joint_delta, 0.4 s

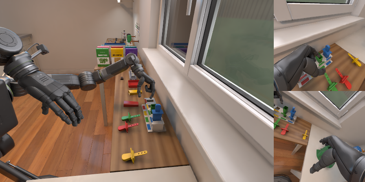R joints 131 12 -82 101 -94 98 -91, 434 47 262, 0 0 -100, 100 0 0, 96, tips 15 -12 123, 21 106 124, 4 106 125, -13 107 122, -28 104 102. L joints 75 48 -22 58 83 -82 8, 638 406 147, 0 -61 -79, -100 1 -1, 29, tips 15 -16 124, 15 -76 125, 7 -43 74, -10 -40 66, -21 -40 59. Torso joints 184. Camera 723 -243 539, -17 86 -49, 98 21 2

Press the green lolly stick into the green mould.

L515523452612477411357497t500498501i500500500m500500500r499500500l500500500
